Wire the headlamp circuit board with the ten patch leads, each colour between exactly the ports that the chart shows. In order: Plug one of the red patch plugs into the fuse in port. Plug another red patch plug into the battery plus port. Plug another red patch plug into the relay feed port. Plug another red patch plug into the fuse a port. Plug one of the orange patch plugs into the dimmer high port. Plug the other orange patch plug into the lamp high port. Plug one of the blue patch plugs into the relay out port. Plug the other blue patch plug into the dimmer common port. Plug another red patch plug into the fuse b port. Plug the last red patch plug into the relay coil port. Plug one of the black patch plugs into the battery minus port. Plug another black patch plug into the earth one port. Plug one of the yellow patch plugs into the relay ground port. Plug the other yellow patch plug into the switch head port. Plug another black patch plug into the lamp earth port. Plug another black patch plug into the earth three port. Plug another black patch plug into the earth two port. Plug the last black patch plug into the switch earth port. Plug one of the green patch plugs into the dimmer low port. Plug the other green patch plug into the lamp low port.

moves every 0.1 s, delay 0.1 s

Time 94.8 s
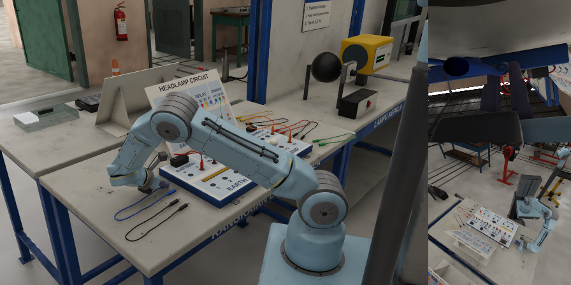C526 R462668518554559561425500566010e480581452

R509444504494501506500
R507442505491502508500
R506441505489502509500
R507441505489502510500
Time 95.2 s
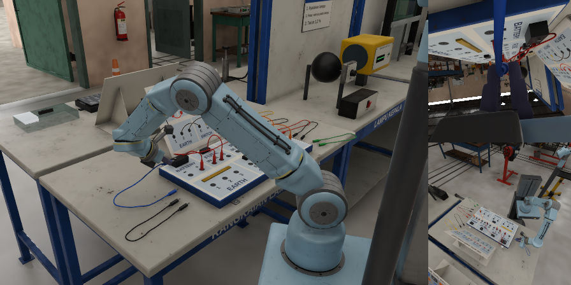C526 R466645519548569554426500567010e495563454

R506442504489503511500
R505442503488503511500
R505441499488504511500
R504441493488505511500
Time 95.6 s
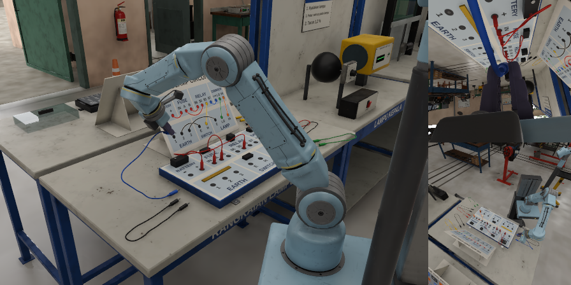C526 R469619521537584539428500570010e512549458

R502439487488505512500
R501440481489505512500
R499444474489506512500
R498446468489507512500
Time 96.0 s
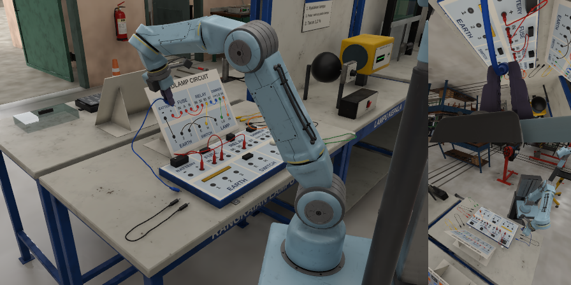C526 R471593516523595521433500575010e524542458

R496452462490508511500
R493457456491508511500
R491461451492508510500
R490464448493508510500
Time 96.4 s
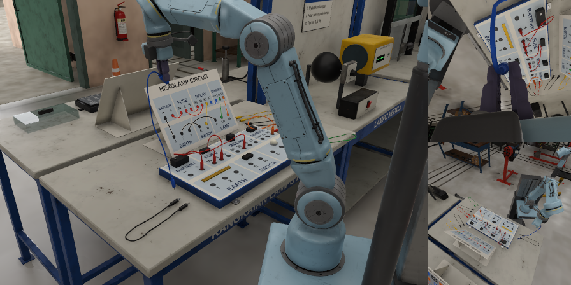C526 R469571499507600505442500582010e532538454

R488467446494508509500
R488469445494508508500
R488478447495508508500
R489486450496507507500
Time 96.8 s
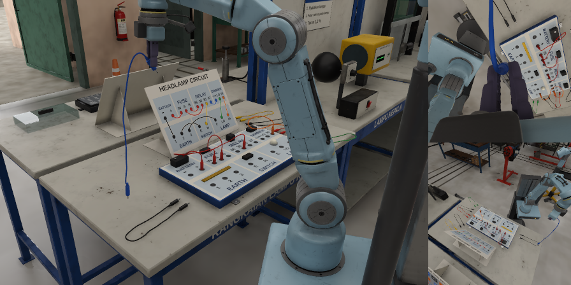C526 R465556476492600496452500588010e537535448

R490492455497506505500
R491498462498504503500
R492500468
R494500473
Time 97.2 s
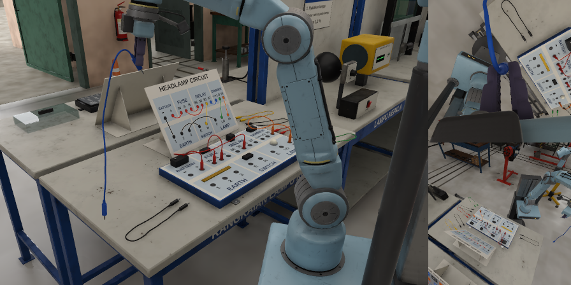C526 R460552456484598492460500592010e541534443

R494500479
R496500483
R497500488
R498500492
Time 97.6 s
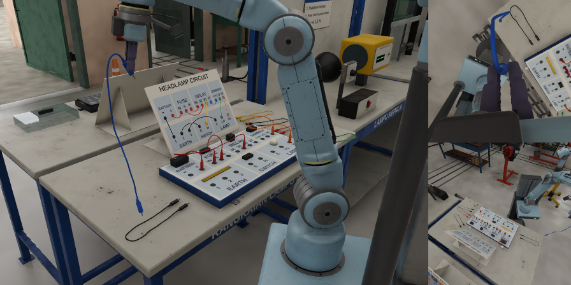C526 R458552446483598492461500592010e540534441

R499500496
hold
hold
hold
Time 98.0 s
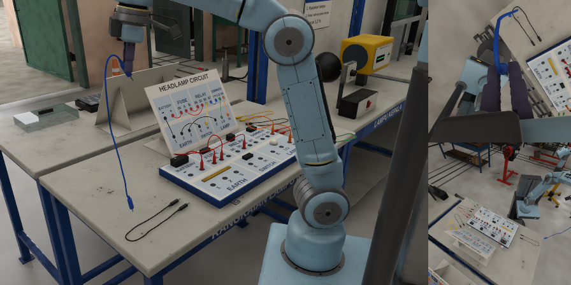C526 R457552444483598492461500592010e539534440

hold
B500499500
B498495500
B493488500
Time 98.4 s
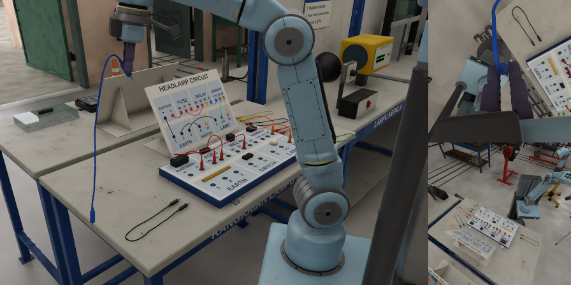C526 R457552444483598492461500592010e539534441

B489480500
B486472500
B482466500
B478460500
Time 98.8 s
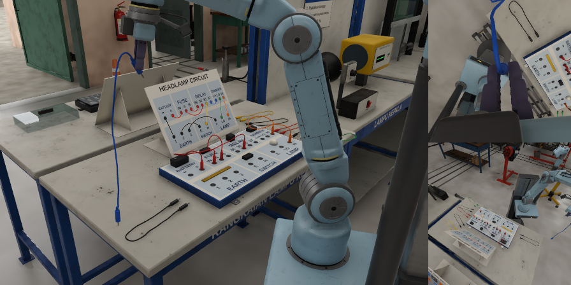C526 R463552451483598492461500592010e546534447

B475455499
B473449499
B471445500
B469442500
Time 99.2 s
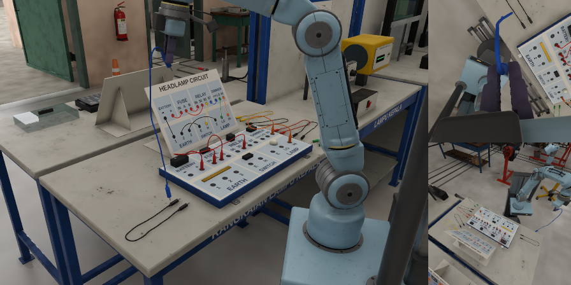C526 R479552467483598492461500592010e561534463

B469441499
B467440499
B467440500
B469440500
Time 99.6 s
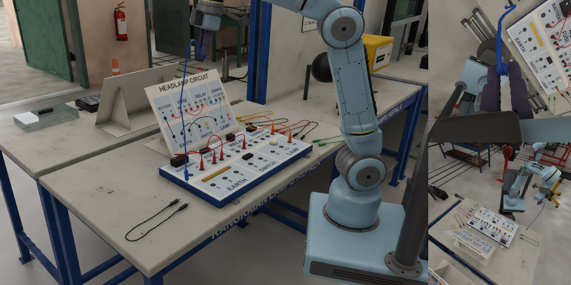C526 R500552489483598492461501592010e582534485

B469441500
B470445500
R500500498 B472447500
B475452499
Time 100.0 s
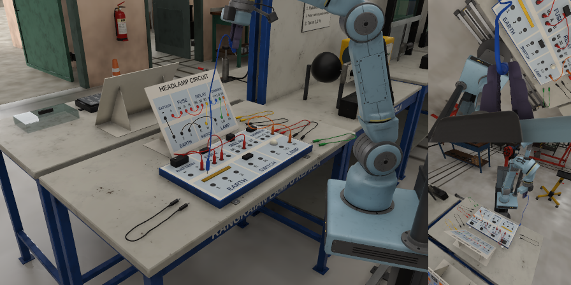C526 R520552510483598492461501592010e602534506

B476456499
B480463500
B484469500
B488476500
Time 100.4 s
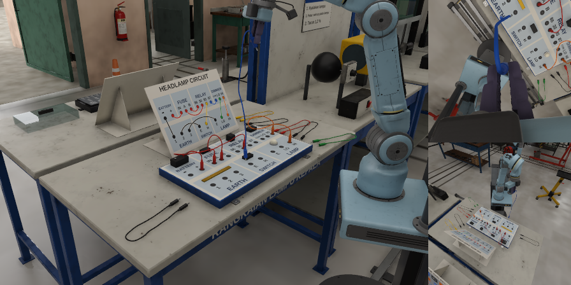C526 R536552526483598492461500592010e617534522

B491484500
B495491500
hold
hold
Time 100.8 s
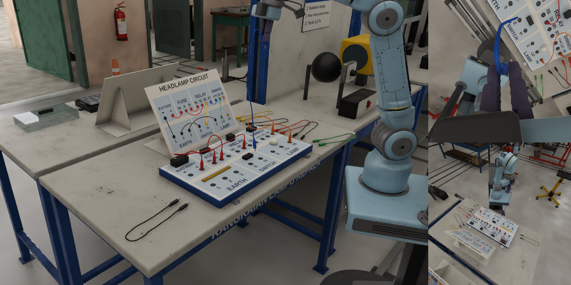C526 R542552533483598492461500592010e623534528

hold
hold
hold
hold
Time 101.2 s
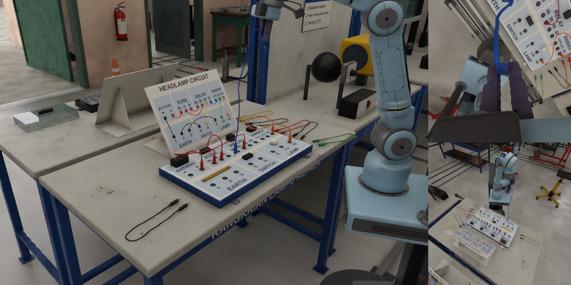C526 R541552533483598492461500592010e623534528

hold
hold
hold
hold
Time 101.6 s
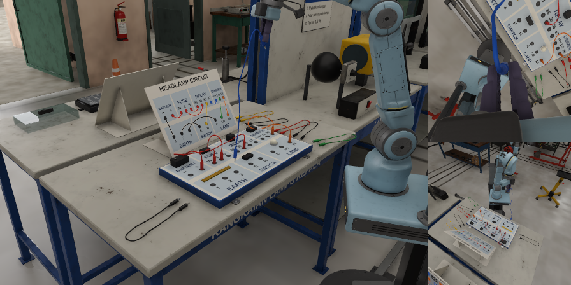C526 R541552533483598492461500592010e623534528

hold
hold
hold
hold
